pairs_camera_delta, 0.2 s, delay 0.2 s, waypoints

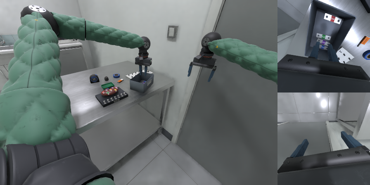R 385 -99 679, 0 83 55, -77 -35 53, 110. L 34 -142 803, 1 83 56, -91 -23 35, 28. Camera 429, 0 -83 -55

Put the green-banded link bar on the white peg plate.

R: position x=+0 y=+0 z=-1 rotation rx=+0.1 ry=+0.0 rz=+0.0 | L: position x=+0 y=+0 z=-1 rotation rx=+0.0 ry=-0.8 rz=-0.4 grip=+37
